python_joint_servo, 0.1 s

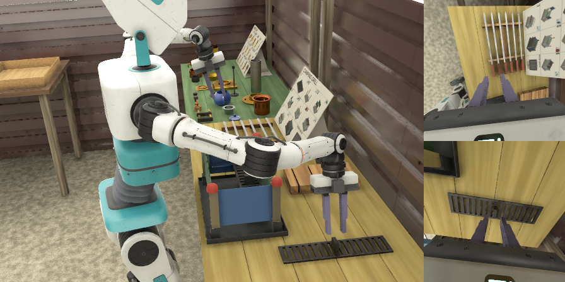R joints 78 49 -91 77 -107 88 -49, 516 -410 76, -5 -26 -97, 98 -20 0, 34. L joints 136 77 -122 124 -85 85 124, 406 340 273, 24 0 -97, 95 -20 24, 34. Torso joints 394. Base. Camera -123 -1408 920, 24 87 -43, 95 -29 -6
right.servo_j([1.355, 0.861, -1.593, 1.336, -1.869, 1.531, -0.853])
right.gripper.move(0.034)
left.servo_j([2.370, 1.336, -2.137, 2.168, -1.485, 1.483, 2.162])
left.gripper.move(0.034)
torso.move(0.394)
base.move(0.000, 0.000, 0.000)

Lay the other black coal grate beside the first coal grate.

right.servo_j([1.355, 0.858, -1.592, 1.330, -1.868, 1.533, -0.854])
